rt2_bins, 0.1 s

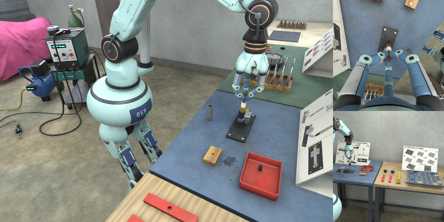R 522 57 170, 0 0 -100, -99 11 0, 5, tips 0 -9 147, 10 6 146, -9 6 147. Base. Camera 701 -571 518, -54 64 -55, 78 62 -4

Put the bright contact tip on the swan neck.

0 128 128 127 128 128 128 255 128 128 128 128 128 128 128 128 128 128 128 128
